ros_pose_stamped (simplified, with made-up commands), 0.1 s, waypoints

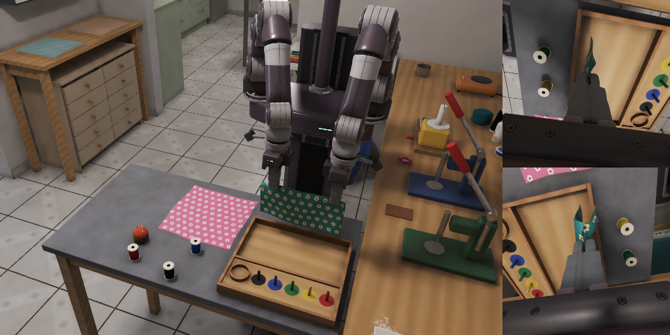R 424 -13 1050, -1 0 -100, -100 1 1, 2. L 426 170 1049, 0 -1 -100, 100 0 0, 3. Base. Camera 1382 260 1783, -78 -28 -57, -36 93 3
right_pose: {position: {x: 0.4236, y: -0.0126, z: 1.0498}, orientation: {x: 0.704, y: -0.710, z: -0.002, w: 0.002}}
right_gripper: {position: 0.0022}
left_pose: {position: {x: 0.4259, y: 0.1699, z: 1.0489}, orientation: {x: 0.707, y: 0.707, z: -0.002, w: 0.003}}
left_gripper: {position: 0.0027}
base: {forward: 0.0000, left: 0.0000, turn_left: 0.000}

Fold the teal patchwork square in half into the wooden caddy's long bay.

right_pose: {position: {x: 0.4286, y: -0.0095, z: 1.0030}, orientation: {x: 0.704, y: -0.710, z: -0.002, w: 0.002}}
right_gripper: {position: 0.0000}
left_pose: {position: {x: 0.4285, y: 0.1737, z: 1.0025}, orientation: {x: 0.702, y: 0.713, z: -0.002, w: 0.003}}
left_gripper: {position: 0.0053}
base: {forward: -0.0001, left: 0.0006, turn_left: 0.001}
